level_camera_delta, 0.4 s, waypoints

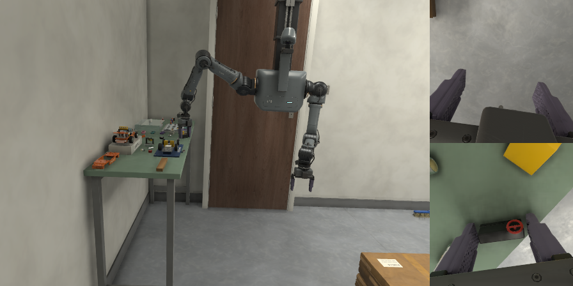R -191 460 1967, 0 100 0, 68 0 73, 65. L 529 642 1542, 0 100 0, -100 0 6, 94. Base. Camera 1325, 1 25 97, 100 -5 0

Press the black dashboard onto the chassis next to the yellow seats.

R500500500500500500478 L500500500
